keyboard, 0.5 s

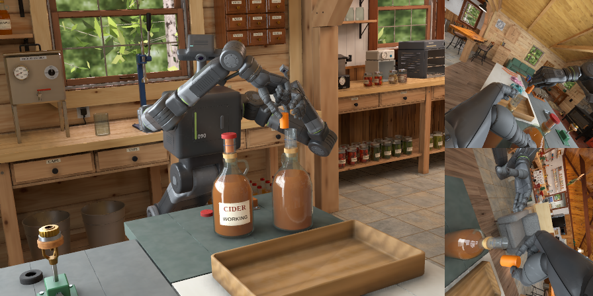R 165 228 1433, 37 85 -37, 71 0 70, 11, tips 15 29 124, 15 64 125, 7 45 63, -10 43 55, -22 42 51. L 178 245 1624, -70 29 -65, -65 12 75, 96, tips 15 12 123, 21 -106 124, 4 -106 125, -13 -107 122, -28 -104 102. Base. Camera 1375, -1 22 98, 100 6 0

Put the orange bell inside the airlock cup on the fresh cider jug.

R> d20 f3 w36 x11
